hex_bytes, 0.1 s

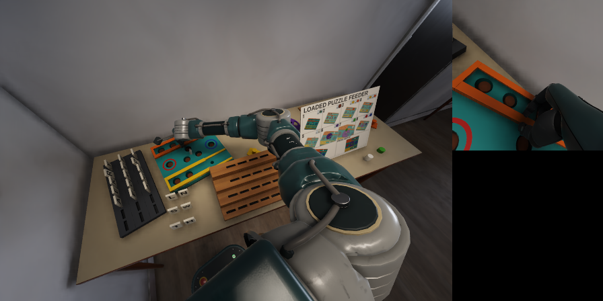R -221 644 497, -2 100 0, -47 -1 88, 2, tips 16 35 123, 17 60 125, 6 45 63, -10 43 56, -22 42 51. Base. Head -34 54. Camera 690, 0 82 58, 100 0 0

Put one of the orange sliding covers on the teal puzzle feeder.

7E27FF7FF802800816FFF800800800800800800800800800800800800800800800800800800800800
